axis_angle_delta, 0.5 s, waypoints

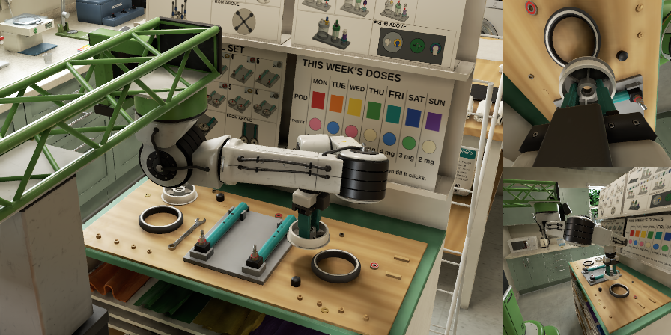R 668 -174 113, 1 -1 -100, -99 17 -1, 34. Base. Camera -693 -661 1059, 80 38 -47, 43 -90 1

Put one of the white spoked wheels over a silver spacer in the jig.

position: -10.1 9.9 2.4; rotation: 0.62 0.78 -0.06 0.5; gripper: 0.0
base: 0.0 0.0 0.0
